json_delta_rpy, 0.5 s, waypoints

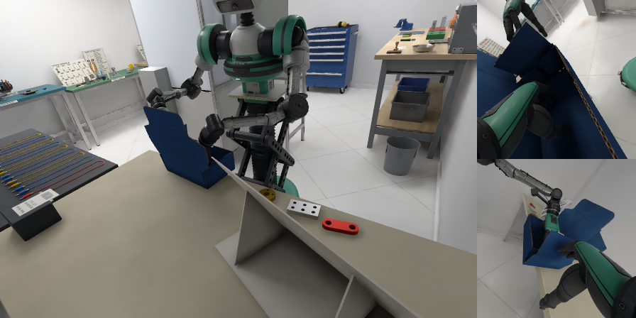R 442 -182 897, 17 33 -93, 51 78 37, 96, tips 15 -12 123, 22 109 123, 4 107 125, -13 107 122, -28 104 102. L 506 21 818, 10 -1 -99, 3 100 -1, 55, tips 15 -15 125, 21 -87 126, 4 -85 125, -13 -89 122, -28 -91 109. Base. Camera 1091 648 1333, -69 -52 -51, -54 83 -11

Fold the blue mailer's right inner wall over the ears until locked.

{"right": {"position": {"x": 20.3, "y": 38.1, "z": -9.1}, "rotation": {"roll": -9.0, "pitch": 3.8, "yaw": 14.9}, "thumb": {"thumb_x": 0.0, "thumb_y": 0.1, "thumb_z": 0.0}, "index": {"index_x": -1.3, "index_y": -1.2, "index_z": 0.5}, "middle": {"middle_x": -0.1, "middle_y": -0.2, "middle_z": 0.0}}, "left": {"position": {"x": -0.4, "y": 2.2, "z": -7.8}, "rotation": {"roll": 1.3, "pitch": 0.2, "yaw": 0.0}, "grip": 0.67, "thumb": {"thumb_x": -0.1, "thumb_y": 7.0, "thumb_z": -0.1}, "index": {"index_x": -0.1, "index_y": 0.2, "index_z": -0.1}, "middle": {"middle_x": 0.0, "middle_y": -2.2, "middle_z": 0.0}, "ring": {"ring_x": 0.0, "ring_y": -0.8, "ring_z": 0.0}, "little": {"little_x": 0.1, "little_y": -0.7, "little_z": -0.1}}, "base": {"forward": 0.0, "left": 0.1, "turn_left": 0.0}}
